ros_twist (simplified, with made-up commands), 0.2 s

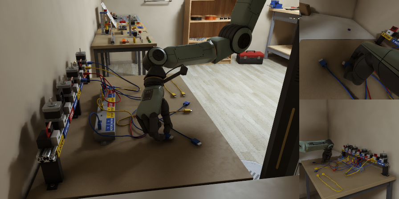R 130 547 7, -37 -7 -93, -24 97 3, 3, tips 23 40 128, 24 71 131, 8 53 77, -13 50 69. Base. Camera -262 1023 434, 62 -65 -43, -73 -69 -1

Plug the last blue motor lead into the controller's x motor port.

twist: {linear: {x: 0.089, y: -0.089, z: 0.101}, angular: {x: 0.42, y: -0.27, z: 0.24}}
gripper: {position: 0.000}
thumb: {thumb_x: 0.000, thumb_y: 0.000, thumb_z: 0.000}
index: {index_x: 0.000, index_y: 0.000, index_z: 0.000}
middle: {middle_x: 0.000, middle_y: 0.000, middle_z: 0.000}
ring: {ring_x: 0.000, ring_y: 0.000, ring_z: 0.000}
cmd_vel: {linear: {x: 0.000, y: 0.000}, angular: {z: 0.00}}
